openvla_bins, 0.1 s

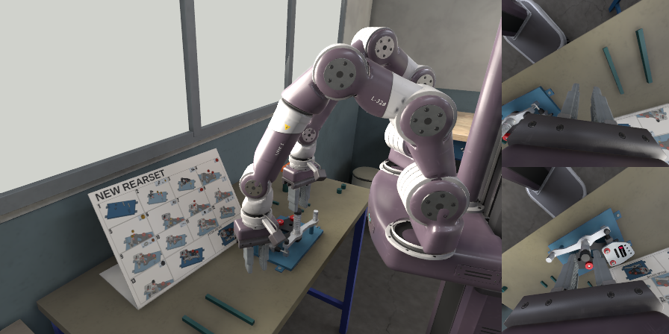R 139 110 945, -1 92 39, -81 23 -54, 30. L 12 235 780, 0 92 39, -95 12 -28, 25. Base. Camera 623, 0 -92 -39

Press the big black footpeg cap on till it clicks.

128 130 129 128 128 128 81 128 128 128 128 128 128 67 128 128 128
